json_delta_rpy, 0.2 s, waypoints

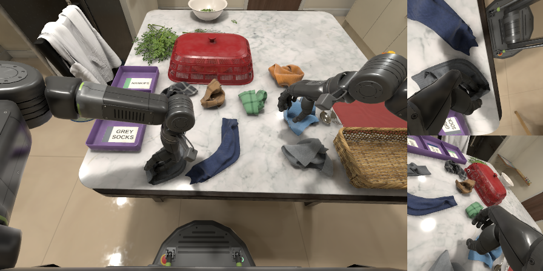R 464 -262 141, 0 0 -100, 86 50 0, 36, tips 15 21 124, 21 73 125, 4 72 125, -12 73 121, -28 75 110. L 326 160 43, -36 80 -48, -19 44 88, 17, tips 15 -32 124, 21 -62 125, 4 -66 125, -13 -62 122, -28 -64 109. Base. Head 0 52. Camera 108 -1 560, 55 0 -84, 0 -100 0

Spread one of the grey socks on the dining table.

{"right": {"rotation": {"roll": -0.1, "pitch": -0.1, "yaw": 0.0}, "grip": 0.37, "thumb": {"thumb_x": 0.1, "thumb_y": -0.1, "thumb_z": 0.0}, "index": {"index_x": 0.0, "index_y": 0.1, "index_z": 0.0}, "middle": {"middle_x": 0.0, "middle_y": 0.1, "middle_z": 0.0}, "ring": {"ring_x": 0.0, "ring_y": 0.1, "ring_z": 0.0}, "little": {"little_x": 0.0, "little_y": 0.2, "little_z": 0.0}}, "left": {"position": {"x": 4.1, "y": -8.4, "z": 5.3}, "rotation": {"roll": -3.4, "pitch": -1.4, "yaw": 0.0}, "grip": 0.21, "thumb": {"thumb_x": 0.0, "thumb_y": 3.0, "thumb_z": 0.0}, "index": {"index_x": 0.0, "index_y": -3.0, "index_z": 0.0}, "middle": {"middle_x": 0.0, "middle_y": 0.0, "middle_z": 1.0}, "ring": {"ring_x": 0.0, "ring_y": -3.0, "ring_z": 0.0}, "little": {"little_x": 0.0, "little_y": -3.0, "little_z": 0.0}}, "base": {"forward": -0.2, "left": 0.2, "turn_left": 0.0}, "head": {"pan": -0.1, "tilt": -0.1}}
